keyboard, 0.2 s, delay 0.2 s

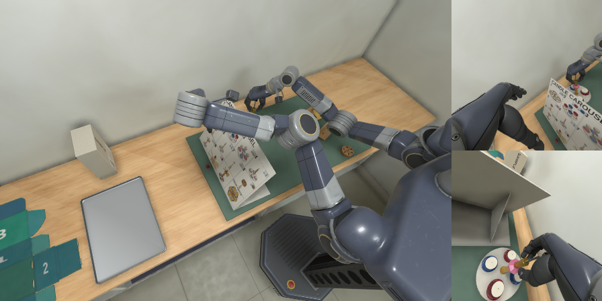R 171 822 728, 1 100 0, -98 1 18, 20, tips 15 29 125, 24 64 126, 6 65 126, -10 40 66, -21 39 60. L -44 563 471, 17 97 15, 28 10 -96, 96, tips 15 12 123, 21 -106 124, 4 -106 125, -13 -107 122, -28 -104 102. Base. Camera 981, 3 86 51, 100 -4 0

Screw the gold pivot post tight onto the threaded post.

R> q10
